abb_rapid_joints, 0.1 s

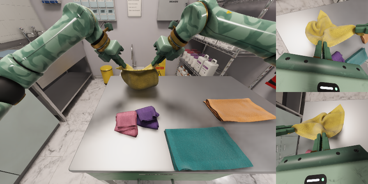R joints 124 33 -87 87 -104 79 14, 649 -81 1045, 40 43 -81, 40 -88 -27, 5. L joints 106 28 -62 85 115 -99 -126, 651 74 1035, 37 -45 -81, -58 -80 18, 5. Torso joints 180. Base. Head 0 40. Camera 226 0 1221, 77 0 -64, 0 -100 0
T_ROB_R: MoveAbsJ [124.1,32.9,-87.5,86.9,-103.7,79.0,14.4], vmax, fine, tool0;
T_ROB_R: g_MoveTo 4.5;
T_ROB_L: MoveAbsJ [106.4,27.7,-61.8,84.7,114.6,-99.3,-126.5], vmax, fine, tool0;
T_ROB_L: g_MoveTo 4.8;
Set_torso [180.3];
Set_base [0.0,0.0,0.0];
Set_head [0.0,39.9];

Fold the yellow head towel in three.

T_ROB_R: MoveAbsJ [126.7,32.0,-85.1,83.0,-101.5,80.6,11.2], vmax, fine, tool0;
T_ROB_R: g_MoveTo 3.3;
T_ROB_L: MoveAbsJ [110.5,27.0,-60.4,81.9,116.7,-100.2,-122.9], vmax, fine, tool0;
T_ROB_L: g_MoveTo 2.6;
Set_base [0.0,0.1,0.0];
